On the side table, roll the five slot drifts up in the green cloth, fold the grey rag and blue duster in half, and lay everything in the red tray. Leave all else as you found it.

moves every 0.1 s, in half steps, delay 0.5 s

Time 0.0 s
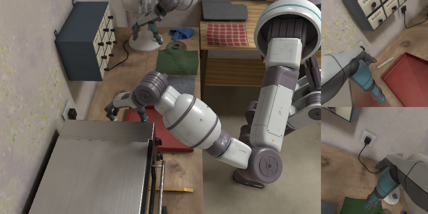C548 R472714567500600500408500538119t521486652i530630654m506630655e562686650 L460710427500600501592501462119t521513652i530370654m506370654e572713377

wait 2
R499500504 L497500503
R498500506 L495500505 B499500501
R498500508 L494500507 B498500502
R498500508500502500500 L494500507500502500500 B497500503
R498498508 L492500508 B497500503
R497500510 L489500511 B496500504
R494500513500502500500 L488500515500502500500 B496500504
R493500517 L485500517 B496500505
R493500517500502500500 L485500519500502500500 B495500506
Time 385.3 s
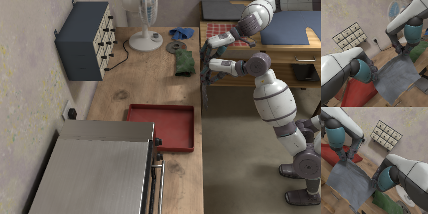C548 R544722528460592493410460484000t519548653i526563655m506562655e651704632 L541721493462592514586540469000t519450654i532438655m506437654e637757406

R466510503501500496500 L465510501499500498500
R466514503501500496500e482496491 L466512501499500496500
R468516504501500496500 L466512501
R470516504 L466516501499500498500
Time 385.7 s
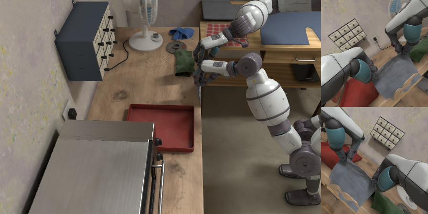C548 R536723528463593494409462484000t519548653i526563655m506562655e647704630 L534723493465593513587538468000t519450654i532438655m506437654e633754407

R470518504501500496500 L468518502499500498500
R472520505501500496500 L471520500499500496500
R472522503501500496500 L471522500499500496500
R474526503 L473524501499500498500m500507496
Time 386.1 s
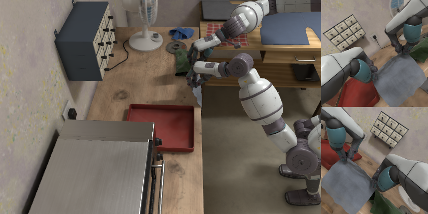C548 R529726529466594494408465484000t519548653i526563655m506562655e643704627 L527726494467594512588535468000t519450654i532438655m506437654e629752409

R476528504501500498500 L475524501499500498500
R478530504 L477526500
R479528502 L477528500
R481530503 L478530498
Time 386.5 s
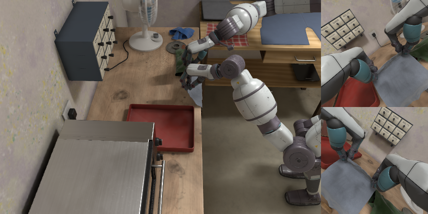C548 R523730529468595495407468484000t519548653i526563655m506562655e640705624 L520730495470595511589532468000t519450654i532438655m506437655e627751411

R481530503e494504492 L480528499
R482526504 L484526500
R486520505 L485522500
R491516502 L490516499
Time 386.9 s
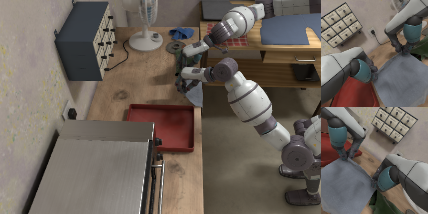C548 R518736530469595494406469483000t519548653i526563655m506562655e638707622 L515736495472595511590530467000t519449654i532438655m505437654e626751412

R493512502 L492510500
hold
hold
hold
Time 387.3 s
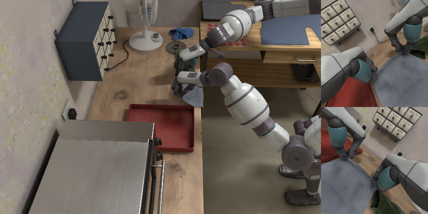C548 R514741530469595494406469483000t519548653i526563655m506562655e637709620 L512742496472595511589530467000t519449654i532438655m505437654e626751412

hold
hold
hold
hold
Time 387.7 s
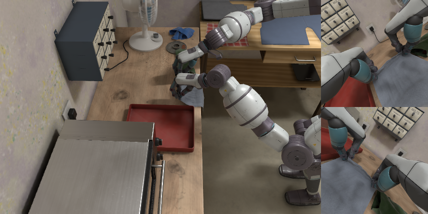C548 R513743530469595495407469484000t519548653i526563655m506562655e637709620 L511743496471595511589531467000t519449654i532438655m505437654e627751413

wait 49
R496500501 L494500498
R487500501501502498500 L488500499
R481502501 L480500499
R477502502 L476500498
R479502502 L478500498499500502500
R485500502 L484498500
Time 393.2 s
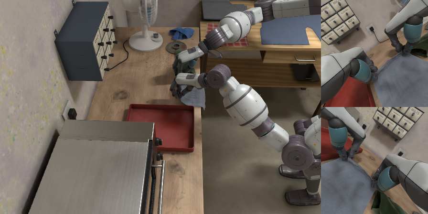C548 R513743530469595495407469484000t519548653i526563655m506562655e637709620 L511743496471595511589531467000t519449654i532438655m505437654e626751413

R494500500
hold
R506498500 L505496497
R512496501499500502500 L511494497501500502500
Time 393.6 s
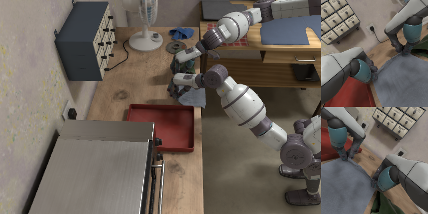C548 R509743530470595495406469484000t519548653i526563655m506562655e634709617 L507743496471595511589530467000t519449654i532438655m505437654e624750414

R519494499501500504500 L518492496503500505500
R525492499500500506500 L524492496503500505500
R532488498498500506500 L532488496502500507500
R537488500498500508500e527500522 L538490496502500507500
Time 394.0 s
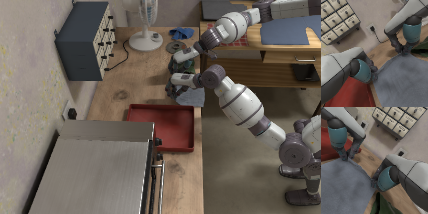C548 R508743530470595495406469484000t519548653i526563655m506562655e634709617 L505743496471595511589531467000t519449654i532438655m505437654e624749414

R542490499499500510500 L540490496502500509500
R542494497499500510500 L540494496503498511500e536518481
R542498497497500512500 L542496497503498511500e543520481
R543500495497500512500 L542500497503498511500e546524483
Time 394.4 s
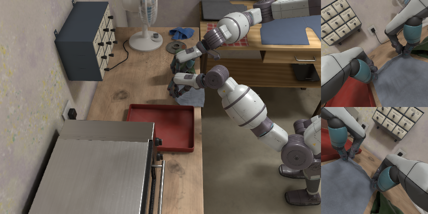C548 R512742530467594495407466484000t519548653i526563655m506562655e637711619 L509742495468594512588534468000t519449654i532438655m505437654e628752412

R542502497499502512500 L542502497505500512500e551526487
R542504497498502514500 L542506497505500514500t505476491e555526488
R540508496498502516500 L540508496505498514500e559524489
R542514497498502514500 L540514498505498514500
